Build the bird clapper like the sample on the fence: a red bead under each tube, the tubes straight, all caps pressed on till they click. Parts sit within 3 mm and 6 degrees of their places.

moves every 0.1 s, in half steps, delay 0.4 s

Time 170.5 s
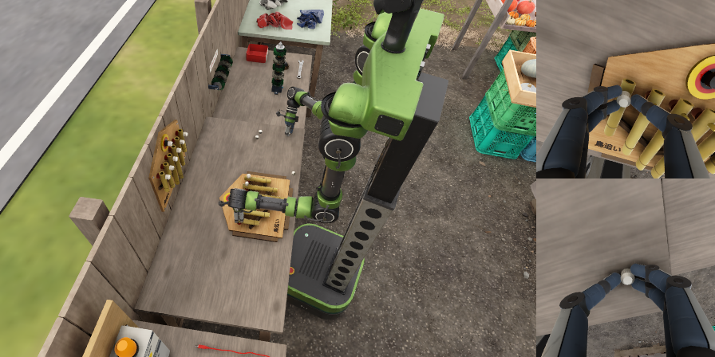C553 R544853606500600500534500594010t500487644i512515646m488514645e592767552 L480841455500600494490506599012t500516644i512486646m488486646e566772426

R502480498506500497500 L501472496512500500500i500504500
R499458494511500494500 Lt500497501
R493418483521498491500 Lt500496500i500505500m500504500
R485388464527498490500 L502498498t500495500m500504500
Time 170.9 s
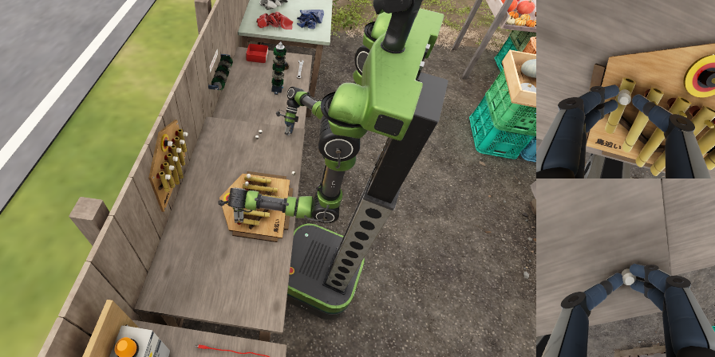C553 R544853606500600500534500594007t500489643i512514645m488513645e592767552 L480839455500600495490505599019t500518644i512482646m488482646e566772425

R465392426523496493500 L502502498t500495500i500504500
R448416388512496496500 L502504498t500495500i500505500m500504500
R432452360494496501500 L502510498t500495500i500505500m500504500
R424476349481494507500 L502514500t500495500i500505500
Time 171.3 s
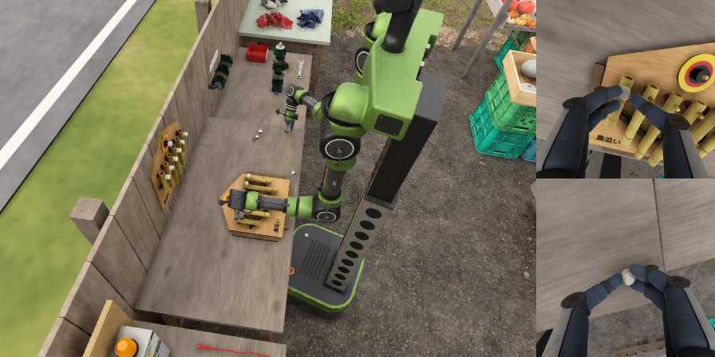C553 R544846605503600507533492594007t500489643i512514645m488513645e593769548 L480836455500600499490501600010t500514645i512488646m488487646e567772426

R421492346477494507500 L502518500i500504500m500504500
R421498342479492507500 L502522500m500504500
R420500340486492504500 L502522500t500496498i500504498m500503499
R420500338494492503500 L502520500t500495497m500504498
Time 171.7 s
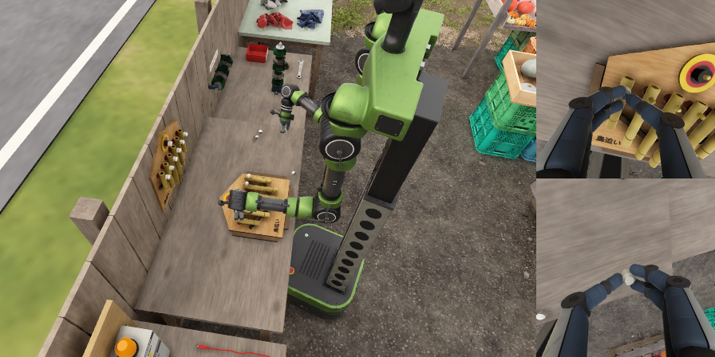C553 R535833588505599513531486594007t500489643i512514645m488513645e598771536 L480837455500600500490500600000t500508645i512493647m488491646e567772426

R418500338498492500500 L502508500t500499498i500500499m500500499
R416502336500492500500 L502494498502502498500t500502500i500499500
R416500338500492500500 L505480495502508498500t500513501i500488501m500490501
R418500338500492500500 L513466492502518500500t500518501i500485500m500485501
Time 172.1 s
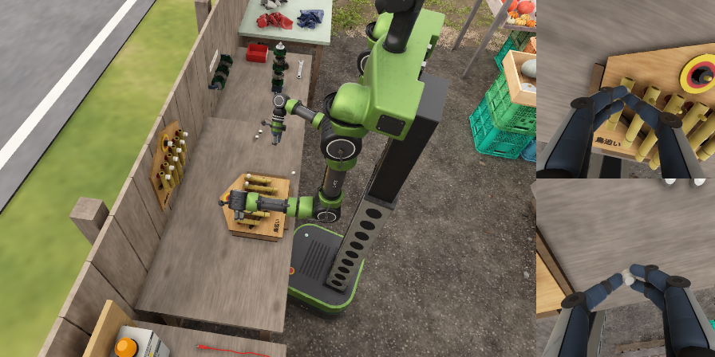C553 R523832563501600504527496596007t500489643i512514645m488513645e599772532 L480838455499600499490501600000t500507645i512493647m488491646e566772426

R420498338500492502500 L524458484500530500500i500486500m500487500
R422498337500492502500 L535458477500540500500t500507500m500493500
R422498337500492502500 L536468473500536500500
R420502340 L535476475500528500500
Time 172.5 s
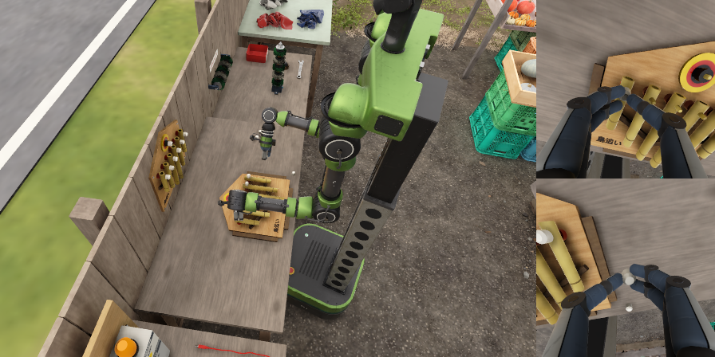C553 R509832537502600505523495597007t500489643i512514645m488513645e597772530 L480837455501600500492500600009t500514645i512488647m488487646e566772426

R426508353500496500500 L524486482
R437518374500496500500t500515493i500483492m500486494
R457528411
R474534445
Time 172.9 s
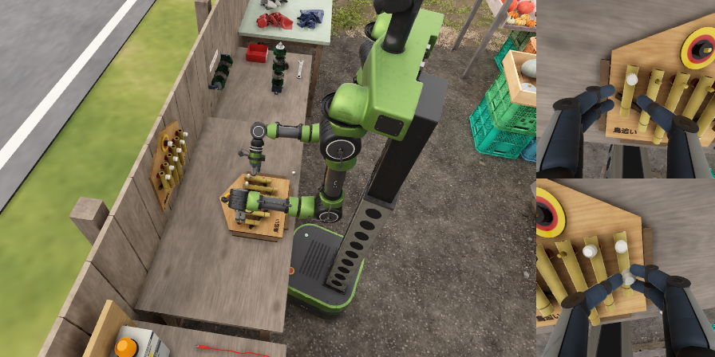C553 R496832512502600506518494598007t500489643i512514645m488513645e587770527 L485830451500600500511500599030t500524646i512477646m488477646e568772426

R488526475
hold
R502504498
R502500500
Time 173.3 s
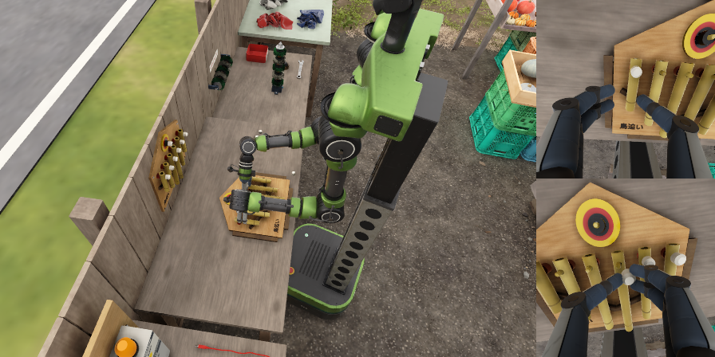C553 R487835492502600507516493598007t500489643i512514645m488513645e574766521 L487829449500600500516500599030t500524646i512477646m488477646e570772426

hold
hold
hold
hold
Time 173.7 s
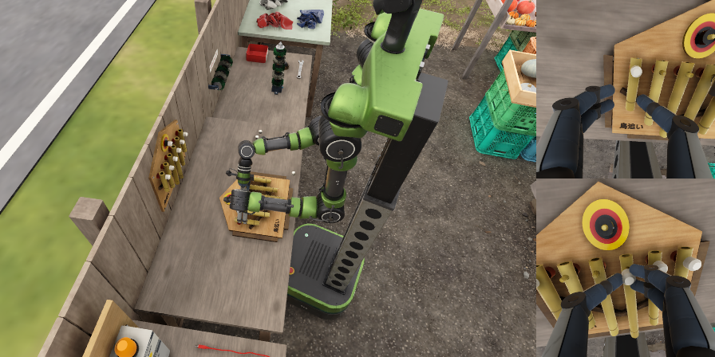C553 R485838490502600506516494598007t500489643i512514645m488513645e571765520 L487829449500600500516500599030t500524646i512477646m488477646e570772426

R503498504 L504500501
hold
hold
L502498502
L502498502
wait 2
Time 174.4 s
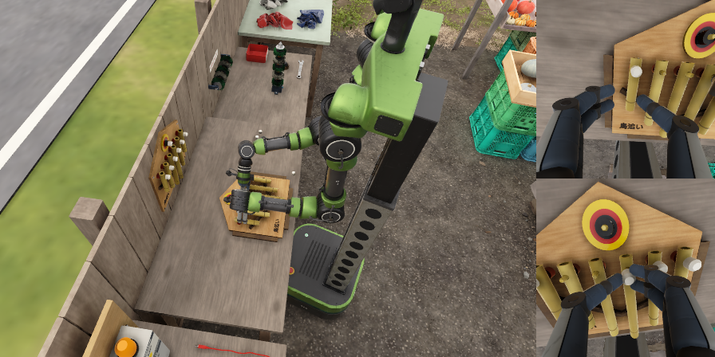C553 R485838491502600506516494598007t500489643i512514645m488513645e571765520 L487829449500600500516500599030t500524646i512477646m488477646e570772426

R502502500t500514494
R502506500
R502508500502500500500
R502510500
R502512500
R502512500t500511495i500488495m500490496
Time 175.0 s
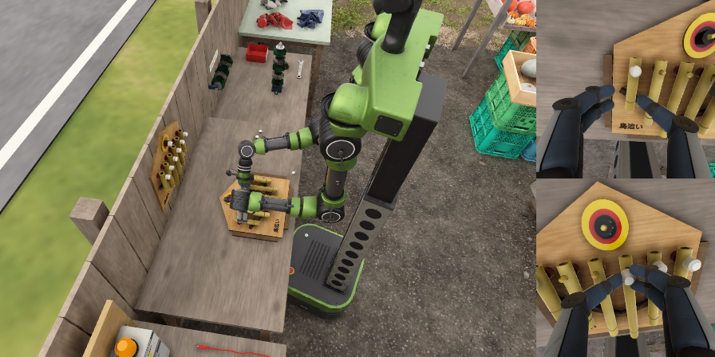C553 R485838491502600506516494598007t500489643i512513645m488513645e571765520 L487829450500600500516500599030t500524646i512477646m488477646e570772426

R502510500t500504499i500496499m500496499
Rt500499500i500501500m500501500
Rt500498500i500502500m500502500
R502498502t500497500i500503500m500503500
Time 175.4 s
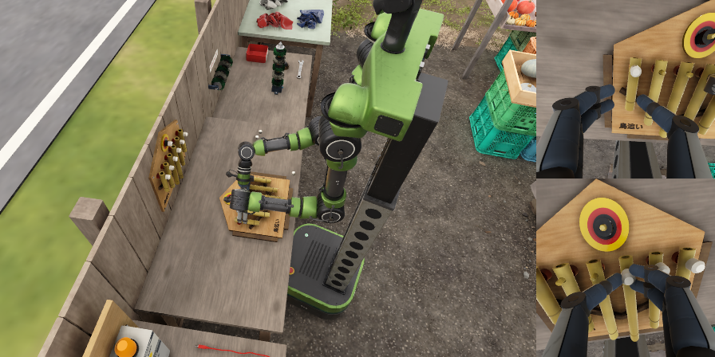C553 R485840491502600507516493598007t500488643i512513645m488512645e571765519 L487829450500600500516500599030t500524646i512477646m488477646e570772426

R502494502t500498500
R502486502498500500500
R503474504492500503500t500499500
R505468505487500506500t500500502i500498501m500499501
